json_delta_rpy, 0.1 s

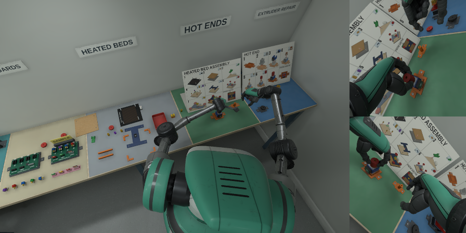R 698 -191 125, 0 0 -100, 71 70 0, 25, tips 15 19 124, 15 74 125, 6 44 75, -10 40 67, -21 39 60. L 638 -35 73, 4 -2 -100, -99 17 -4, 19, tips 15 -31 123, 24 -64 124, 7 -66 124, -10 -43 56, -22 -41 51. Base. Camera -111 92 1061, 54 14 -83, 21 -98 -3

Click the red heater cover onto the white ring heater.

{"left": {"position": {"x": 0.1, "y": 0.0, "z": -2.9}, "grip": 0.04}}
